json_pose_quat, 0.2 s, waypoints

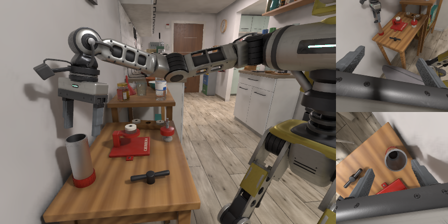R 634 -265 928, 19 6 -98, 69 -72 9, 79. L 349 227 1117, 28 -85 -45, -91 -10 -40, 110. Base. Camera 609 168 1100, -44 -83 -33, -88 47 0
{"right": {"position": [0.634, -0.265, 0.928], "rotation": [0.007, 0.921, 0.376, 0.101], "gripper": 0.079}, "left": {"position": [0.349, 0.227, 1.117], "rotation": [0.202, 0.560, -0.641, 0.485], "gripper": 0.110}, "base": [0.000, 0.000, 0.000]}

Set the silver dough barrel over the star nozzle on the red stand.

{"right": {"position": [0.633, -0.269, 0.927], "rotation": [-0.007, 0.948, 0.276, 0.155]}}
